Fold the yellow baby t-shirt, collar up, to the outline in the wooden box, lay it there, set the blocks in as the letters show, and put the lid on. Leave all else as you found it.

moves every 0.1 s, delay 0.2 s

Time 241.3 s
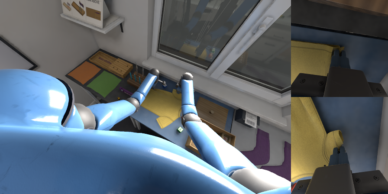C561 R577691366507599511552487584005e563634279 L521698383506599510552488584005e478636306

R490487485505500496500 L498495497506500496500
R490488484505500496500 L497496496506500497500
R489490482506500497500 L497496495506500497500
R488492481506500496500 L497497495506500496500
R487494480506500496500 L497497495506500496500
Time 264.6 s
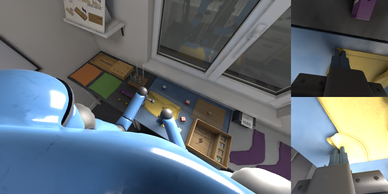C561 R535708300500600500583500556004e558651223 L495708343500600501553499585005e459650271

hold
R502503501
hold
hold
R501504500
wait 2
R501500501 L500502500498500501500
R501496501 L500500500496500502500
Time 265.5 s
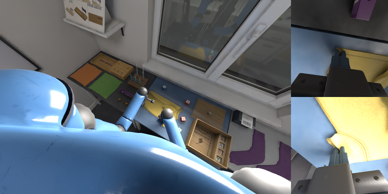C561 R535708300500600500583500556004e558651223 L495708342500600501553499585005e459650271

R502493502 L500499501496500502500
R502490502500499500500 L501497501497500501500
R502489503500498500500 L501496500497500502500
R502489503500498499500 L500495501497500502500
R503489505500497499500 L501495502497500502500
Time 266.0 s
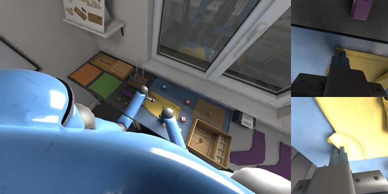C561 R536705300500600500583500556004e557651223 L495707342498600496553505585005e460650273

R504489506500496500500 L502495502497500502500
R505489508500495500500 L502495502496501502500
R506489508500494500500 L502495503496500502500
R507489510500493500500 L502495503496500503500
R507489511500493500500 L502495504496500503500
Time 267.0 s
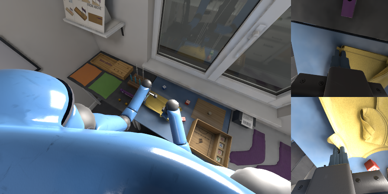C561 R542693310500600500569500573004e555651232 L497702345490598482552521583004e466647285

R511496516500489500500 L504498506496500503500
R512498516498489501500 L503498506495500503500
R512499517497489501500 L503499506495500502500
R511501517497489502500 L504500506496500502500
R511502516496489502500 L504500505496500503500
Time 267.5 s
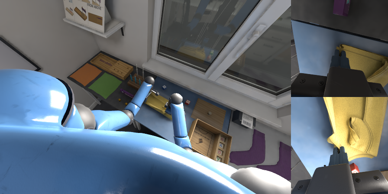C561 R549691320499600498550502587004e555649244 L499701349483595473550531581004e472643295

R511503515495490502500 L503501505496500503500
R510504514494491502500 L503502505496500502490
R509506512493491502500 L503502504496500502500
R507507511492492503500 L502502504496500503500
R507507510492493503500 L502502503496500503500
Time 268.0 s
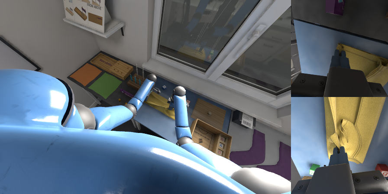C561 R554692327497599489534511593004e556647255 L501701352479592467549539578004e475640301

R506507509491494502500 L502502503497500502500
R505508508490495502500 L502503503497500502500
R505508507489496502500 L501503502496500502500
R504508505489497502500 L501502502497500502500
R503508504489498502500 L501502501497500502500
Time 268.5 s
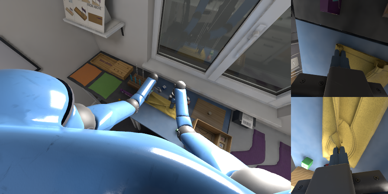C561 R558697333494595469519531593004e558638273 L502703354475588460546548575004e480633309

R502508503490498502500 L500503500497500502500
R501507502491498501500 L500502501497500501500
R501507502492499501500 L500502500497500501500
R500506500493500501500 L500502500498500502500
R500503499495500501500
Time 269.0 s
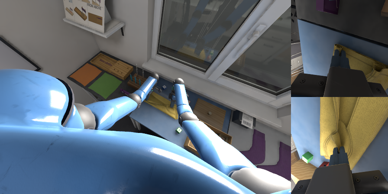C561 R560702335493587451514550586004e560627289 L503704354472585454545553572004e483628315

hold
hold
hold
hold
hold
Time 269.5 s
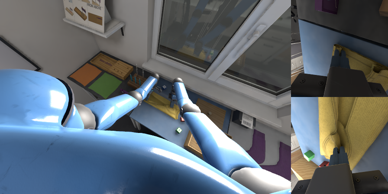C561 R560703335491584446514555583004e560622293 L503705354471584454544555571004e484627316

hold
hold
hold
hold
hold
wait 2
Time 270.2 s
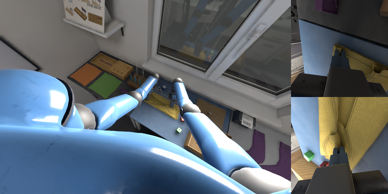C561 R560703335491584446514555583004e560622293 L503705354471584454544555571004e484627316

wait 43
R499498498
R497496495501499500500
R496496493
R496498492
R496502494
R497504496500500500516 L500500500500500499516
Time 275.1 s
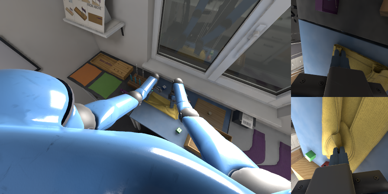C561 R558702333492584447513554583004e559627289 L503705354471584454544555571004e484627316

R499502497 L499499499
R500499497 L498498497
R499498496 L498497496
R499498496 L498497497
R500498497 L499498498
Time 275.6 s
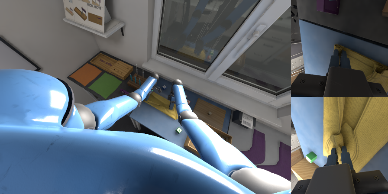C561 R558702331492584447513554583020e559629286 L502704353472584454545554571014e483629314

hold
R501499505 L503499504
R501498510 L505498508
R502495512502500500500 L506496510501500499500
R502494512504500500500 L507494511503500498500
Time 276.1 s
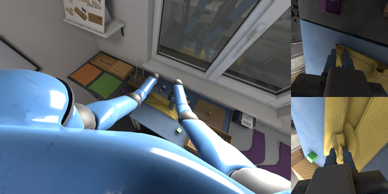C561 R558701332492584447513554583020e559628287 L503703355472584454545554571020e483628316

R502491511506500499500 L507491510506500497500
R502488511508500498500 L506488510508500495500
R501486509511500498500 L505486508510500494500
R500486507512500498500 L503486506510500494500
R500491503508500499500 L502491502506500496500
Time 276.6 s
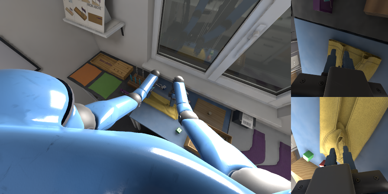C561 R559696338494591459514542590020e559631284 L506698360478591464548542577020e481631312

hold
hold
L500500501
hold
hold
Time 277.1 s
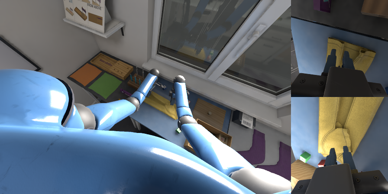C561 R559694339494594465514535592020e558634280 L507696361481593469549536579020e480634309

R500499499 L499499499
R500499499
hold
hold
R498499501501499500500 L498498498501503499500
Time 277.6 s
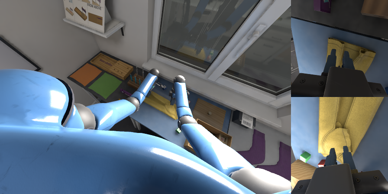C561 R559694339495594465514535593020e559634280 L507696361481593469549536579020e480634309

R496498502502497501500 L496497496502507498503
R494498502503495501500 L495496494502509497500
R494498502503494501500 L494496494503509496505
R493498503503494501500 L493496494503510496500
R492498503503494501503 L493496494502511496500
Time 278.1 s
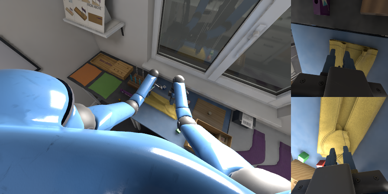C561 R557693340495595469508532595020e557635279 L505694359482595475560531574025e477638303

R492498503503494501500 L494496494503511496500
R491498504504493501500 L493496493503512496504
R490499505504492501500 L493495492503513495500
R489499505505492502500 L493495493503514495503
R489498506505492502500 L493496493504515495500
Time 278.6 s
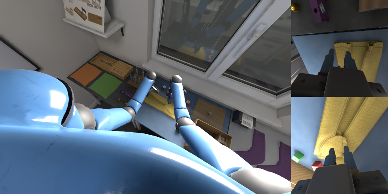C561 R552692342497597474495526597023e555636278 L501692355486598484578521559029e472643295

R488499506505492502500 L493496492504515494500
R487499507505492502500 L493496492504515494500
R487499506505491502503 L494496492504516494505
R486499507505491501500 L494496492504517494500
R485500507505491501504 L494497492504516494500
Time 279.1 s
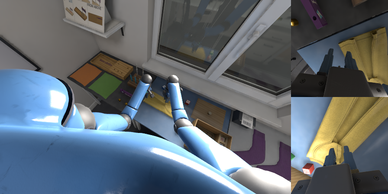C561 R546692346497598482480517597023e553636276 L498690352493600494592509538037e467647286

R485500508505490502500 L494498491504515496500
R484500508505490502500 L494498491504514497500
R484500508505490502500 L494498492504513498500
R485500508505490501500 L494498493504513499500
R484500507503490501500 L495498492504513499500
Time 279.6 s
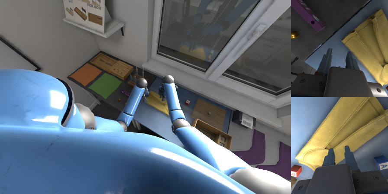C561 R537692350497600491462507592027e550636276 L494688347501600503600499510037e461650276

R484501507502489500500 L495499492504512499500
R483501508502489500500 L495499493504512499500
R483502509502489500500 L495499493504512500500
R483503508501490499500 L496499493504511500500
R483503508501490499500 L496498493503511499500
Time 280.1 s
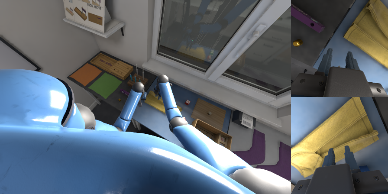C561 R528693355497600496442502582027e545634279 L491688342504599511599498483037e456651266

R484503508501490500500 L496498493503511499500
R484503508501491500500 L497499494503510499500
R485504508502491500500 L498500494503510499500
R485504507502491500500 L498499495503509499500
R486504506501492500500 L498499495503508499500
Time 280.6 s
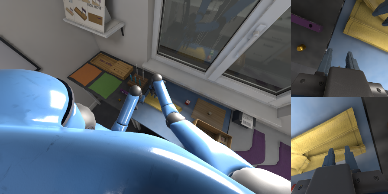C561 R519695359499600498428501570027e540629284 L489687339509598516593498463037e453651259

R487503507501493500500 L498499496503508500500
R487503507501493500500 L498500496503508500500
R488503506501494500500 L498500496502507499500
R490503505501495500500 L499500496502506499500
R491502504501495500500 L500499497502505500500
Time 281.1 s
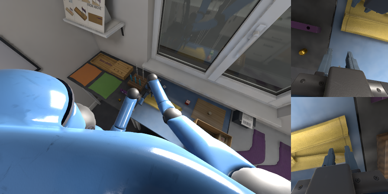C561 R511697363500600499419500559027e536624289 L488687337512597519586499450037e451650254

R494501502 L500499498501503500500
R498500501500499500500
hold
hold
hold
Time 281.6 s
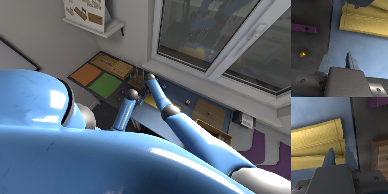C561 R509698364500600500416500555027e534621291 L488687336514597520584499445037e450650253

L500500500
hold
L500501500
hold
L500500500
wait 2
R500502500 L500502500
R500509500e500509499 L500509500e500509501
R500515500e500519499 L500516500e500517501
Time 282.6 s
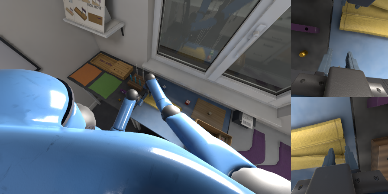C561 R509698364500600500417500555027e534621291 L488687336514597520584499445037e450650253

R500518500e500522499 L500518500e500521501
R500515501e500517499 L500514500e500516501
R500509500e500509499 L500508500e500509500
hold
hold
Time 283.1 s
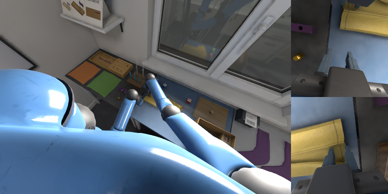C561 R509698364500600500417500555027e534621290 L488687336514597520584499445037e450650253

hold
hold
R500500500500500500503
R501502499
R502504498
R502505498500499499500
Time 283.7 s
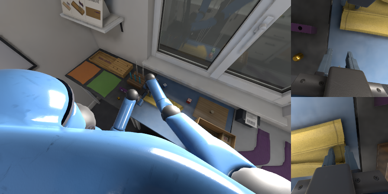C561 R509698364500600500417500555027e534621290 L488687336514597520584499445037e450650253

R500505499
R499505500
hold
R500503499
hold
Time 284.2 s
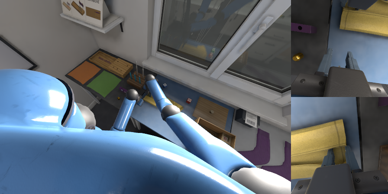C561 R509699364500600500416500554030e534621291 L488687336514597520584500445037e450650253

hold
R500504499
hold
hold
R500504499500500500496
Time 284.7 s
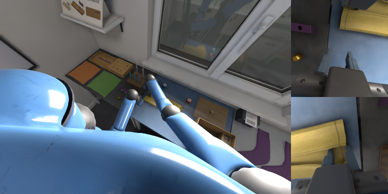C561 R509699364500600500416500554030e534621291 L488687336514597520584500445037e450650253

hold
hold
hold
hold
R501503499
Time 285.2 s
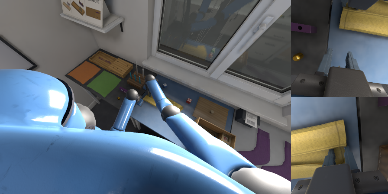C561 R509699364500600500416500554026e534622291 L488687336514597520584499445037e450650253

hold
R501504499
hold
hold
hold
hold
hold
hold
hold
hold
hold
hold
hold
hold
hold
R501505499
R501504499
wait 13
R501505499
hold
R501504499
hold
hold
hold
hold
hold
hold
hold
hold
hold
hold
hold
R501504499500501500495
hold
R502504498499500500490
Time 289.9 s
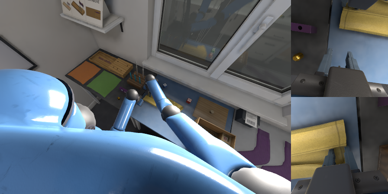C561 R509699364500600501416500554026e534622291 L488687336514597520584499445037e450650253

R503504497
R503504497500500500494
hold
R503505497499500499497
R504505497
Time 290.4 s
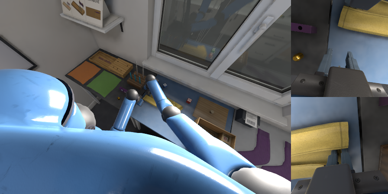C561 R510699364500600501416499555013e535623289 L488687336514597520584499445037e450650253

R503504497499500500497
R503504497
R503504497
R504505497
R504505496
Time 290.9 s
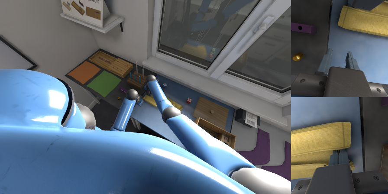C561 R511699363500600500416499554005e536624289 L488687336514597520584499445037e450650253

hold
hold
hold
hold
hold
R503499497500500500500
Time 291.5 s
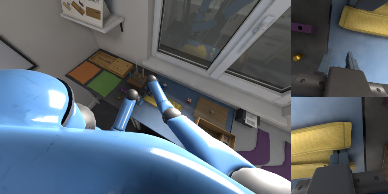C561 R511699363500600500416499554005e536624288 L488687336514597520584499445037e450650253

R504493496501501501500
R504488497501501502500
R504486497502500503500
R506485496503500504500
R507486495503500504500
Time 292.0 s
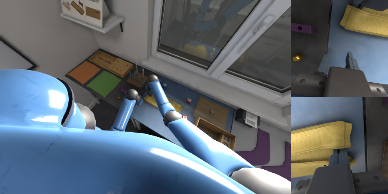C561 R513695361497600503417496555005e539629283 L488687336514597520584499445037e450650253

R508486494503500504500
R509486494503500504500
R510487493502500505500
R510488493503500505500
R510489493503500504500
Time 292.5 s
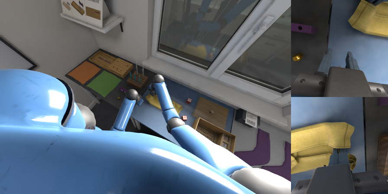C561 R517688358489599508417487555005e543635277 L488687336514597520584499445037e450650253

R511489492503500504500
R512489491502500504500
R513491492502500504500
R512494492503500504500
R513497491503500503500
